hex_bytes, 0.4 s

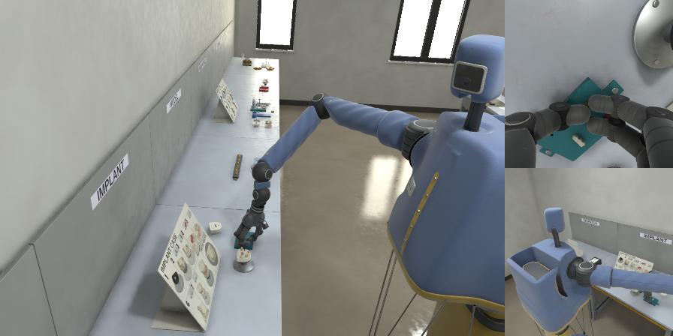R 17 1122 1477, -21 98 -1, -77 -17 -62, 0, tips 0 -10 158, 15 9 160, -15 8 159. Base. Camera 1139, 2 45 89, 100 -4 0

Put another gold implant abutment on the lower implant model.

7FE8007E1800800800FFF800800800800800800800800800800800800
